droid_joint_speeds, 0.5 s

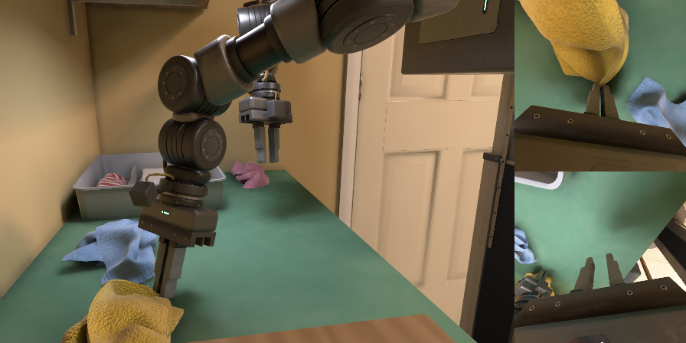R joints 85 24 -100 108 -65 -5 52, 468 -89 143, -1 26 -96, -87 -47 -12, 23. L joints 76 2 -115 42 -62 -9 -2, 669 185 17, 23 21 -95, 68 -73 0, 5. Torso joints 782. Base. Camera 617 674 301, -16 -96 -24, -99 16 0

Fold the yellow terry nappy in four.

[0.00, 0.00, 0.00, 0.00, 0.00, 0.00, 0.00, 0.79, 0.00, 0.00, 0.00, 0.00, 0.00, 0.00, 0.00, 0.98, 0.000, 0.000, 0.000, 0.000]
